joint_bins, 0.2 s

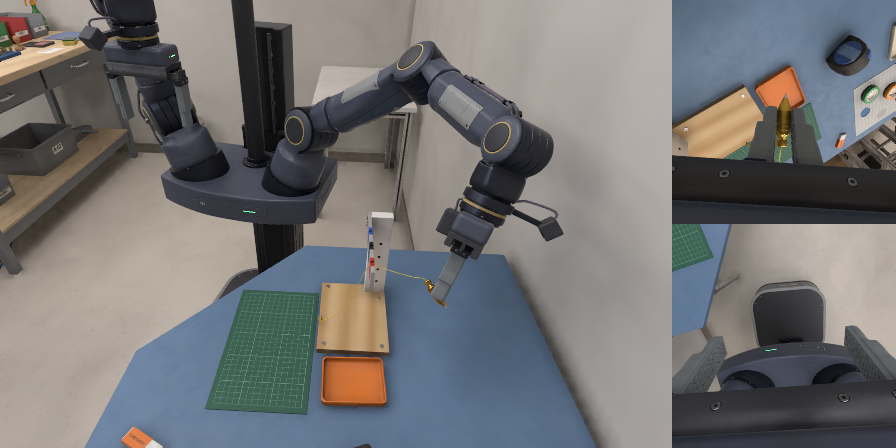R joints -47 24 -4 77 -13 94 44, 378 4 333, 0 0 -100, 0 -100 0, 110. L joints 58 39 42 52 -18 75 43, 535 543 187, 38 -27 -89, 87 -22 44, 13. Torso joints 511. Camera 979 479 598, -79 -18 -58, -24 97 3

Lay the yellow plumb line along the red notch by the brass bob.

128 128 128 128 128 128 128 255 126 147 131 109 131 149 136 1 128
